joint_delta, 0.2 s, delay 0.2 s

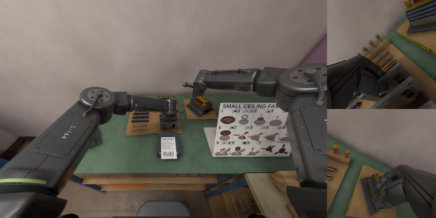R joints 105 29 -125 78 75 -54 80, 655 -186 1019, -6 5 -100, 94 -34 -7, 14, tips 13 26 104, 20 52 105, 5 53 105, -8 34 55, -18 33 50. L joints 87 4 -116 74 52 -59 94, 601 -29 921, 1 1 -100, -100 -6 -1, 0, tips 13 -32 104, 21 -45 106, 5 -46 105, -8 -34 52, -17 -33 48. Torso joints 791. Base. Head 0 46. Camera 135 6 1463, 69 0 -72, 0 -100 0

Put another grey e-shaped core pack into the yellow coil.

R499500499501498501502499t499500500i500500500m500500500r500501500l501500499 L549519529543538464477499t502484493i497510496m499509496r500500497l500500497 T501 B500500500 E501500
